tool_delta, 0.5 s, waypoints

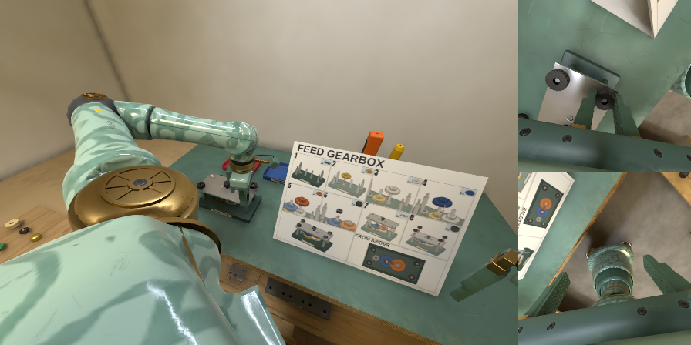R 295 275 41, 0 100 0, 47 0 -88, 110. L -45 430 409, 0 100 0, -15 0 -99, 26. Base. Head 62 39. Camera 524, 0 63 78, 100 0 0

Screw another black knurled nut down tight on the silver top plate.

R500500500 L499500500500500501517 B500500500
